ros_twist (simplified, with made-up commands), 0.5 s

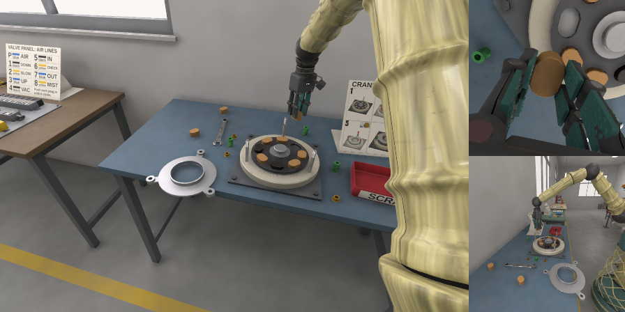R 850 -487 185, 0 -1 -100, -19 98 -1, 32. Base. Camera 133 -25 608, 75 -22 -62, -28 -96 0

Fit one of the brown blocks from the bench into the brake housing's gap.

twist: {linear: {x: -0.098, y: 0.022, z: -0.119}, angular: {x: 0.00, y: 0.00, z: 0.09}}
gripper: {position: 0.000}
cmd_vel: {linear: {x: 0.000, y: 0.000}, angular: {z: 0.000}}
